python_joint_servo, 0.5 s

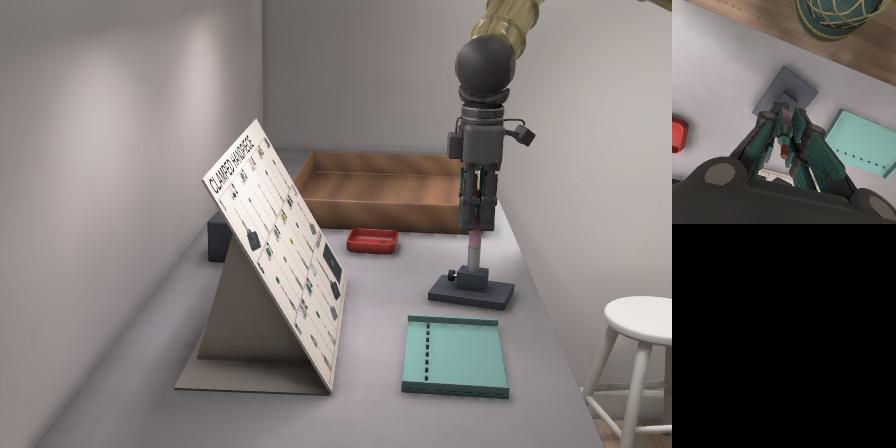R joints 135 57 34 125 -79 -65 -113, 588 -315 132, 0 -1 -100, 23 97 -1, 14. Torso joints 645. Camera 1080 919 497, -21 -94 -28, -98 21 2
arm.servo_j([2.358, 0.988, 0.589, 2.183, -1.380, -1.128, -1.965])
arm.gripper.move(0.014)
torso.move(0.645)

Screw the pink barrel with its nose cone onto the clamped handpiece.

arm.servo_j([2.402, 0.943, 0.521, 2.183, -1.358, -1.074, -0.930])
arm.gripper.move(0.009)
